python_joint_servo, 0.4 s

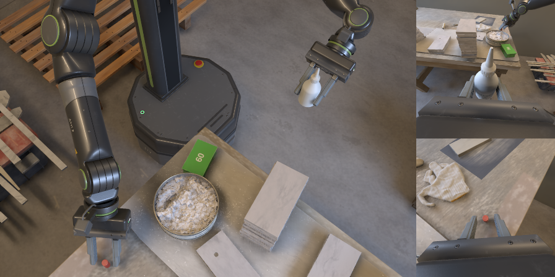R joints 15 41 38 20 -31 39, 475 -715 828, 37 -49 -79, -80 -60 0, 39. L joints 39 -12 39 55 -67 88, 580 -121 923, 3 -85 -52, -100 -3 -1, 43. Torso joints 878. Camera 768 -708 1698, -33 37 -87, 75 66 0
right.servo_j([0.253, 0.721, 0.665, 0.344, -0.546, 0.687])
right.gripper.move(0.039)
left.servo_j([0.678, -0.201, 0.689, 0.959, -1.164, 1.532])
left.gripper.move(0.043)
torso.move(0.878)

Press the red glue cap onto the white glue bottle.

right.servo_j([0.311, 0.710, 0.540, 0.367, -0.475, 0.629])
left.servo_j([0.676, -0.202, 0.692, 0.958, -1.165, 1.533])
left.gripper.move(0.040)
